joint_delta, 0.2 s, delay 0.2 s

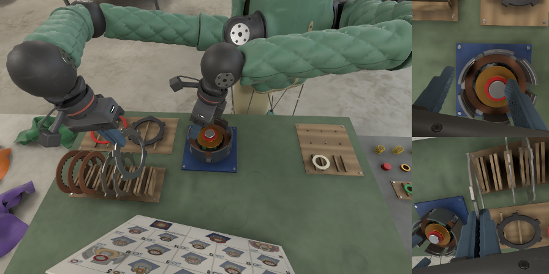R joints 36 106 -18 104 117 -98 29, 522 -696 232, 6 18 -98, -31 -93 -19, 3. L joints 113 -14 -88 86 -65 69 -21, 481 -495 176, -10 -30 -95, -87 50 -7, 66. Torso joints 475. Camera 839 -536 629, -56 10 -82, 24 97 -5

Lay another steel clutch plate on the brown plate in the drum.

R610525387504655567478497 L446511550470489403463504
